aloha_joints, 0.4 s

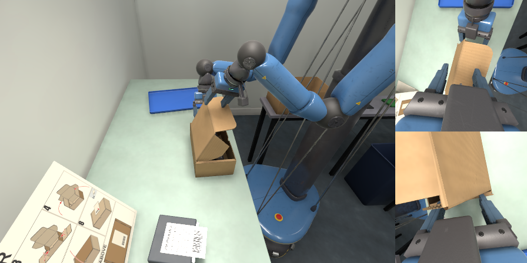R joints 3 5 96 26 -96 -76, 484 -138 94, 8 43 -90, 98 -22 -2, 81. L joints -23 13 115 18 -103 -66, 489 -34 252, 23 -42 -88, -96 6 -29, 58. Torso joints 757. Base. Camera 732 532 635, -23 -72 -65, -96 28 2
[-0.409, 0.220, 1.999, 0.309, -1.797, -1.156, 0.61, 0.046, 0.088, 1.667, 0.449, -1.678, -1.325, 0.86, 0.757, 0.000, 0.000, 0.000]

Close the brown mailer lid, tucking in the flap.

[-0.420, 0.179, 1.933, 0.288, -1.687, -1.160, 0.62, 0.036, 0.075, 1.657, 0.429, -1.642, -1.331, 0.86, 0.756, 0.000, 0.000, 0.000]
